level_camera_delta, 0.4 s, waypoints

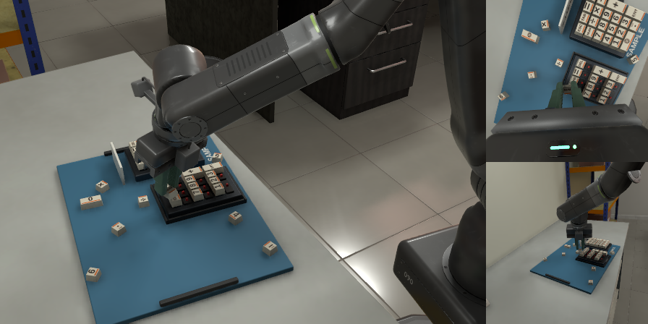R -130 609 749, -19 97 17, 67 0 74, 15. Base. Camera 685, 0 60 80, 100 1 0

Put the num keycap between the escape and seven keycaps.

R516500504500411500496 B500500500
